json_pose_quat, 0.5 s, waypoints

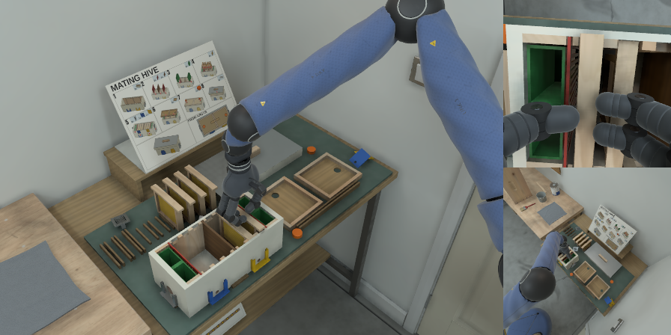R 375 -871 155, -3 5 -100, 97 24 -2, 13, tips 0 -18 158, 15 17 160, -15 17 160. Base. Camera 818 -18 1189, -36 -65 -66, -87 49 -1
{"arm": {"position": [0.375, -0.871, 0.155], "rotation": [0.026, -0.617, -0.787, -0.010], "gripper": 0.013, "thumb": [0.000, -0.018, 0.158], "index": [0.015, 0.017, 0.160], "middle": [-0.015, 0.017, 0.160]}, "base": [0.000, 0.000, 0.000]}

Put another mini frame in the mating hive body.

{"arm": {"position": [0.376, -0.876, 0.149], "rotation": [0.023, -0.617, -0.787, -0.008], "gripper": 0.000, "thumb": [0.000, -0.014, 0.157], "index": [0.015, 0.013, 0.159], "middle": [-0.015, 0.013, 0.159]}}
